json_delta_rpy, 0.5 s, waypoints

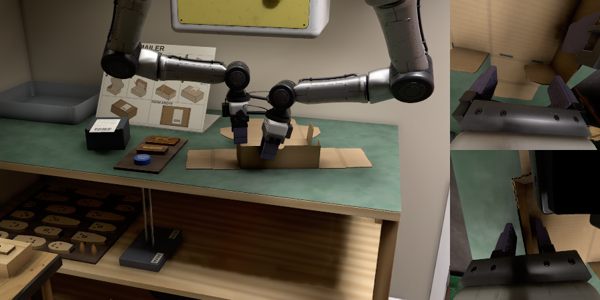R 251 14 897, -8 23 -97, 94 33 0, 36. L 302 111 925, -2 -4 -100, -94 -34 3, 93. Base. Camera -1067 -268 1468, 88 27 -39, 29 -96 -1

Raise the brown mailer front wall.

{"right": {"position": {"x": -0.8, "y": -0.5, "z": -7.0}, "grip": 0.00}, "left": {"position": {"x": -4.3, "y": 1.0, "z": -10.4}, "rotation": {"roll": 0.9, "pitch": -1.4, "yaw": 0.0}, "grip": 1.00}}
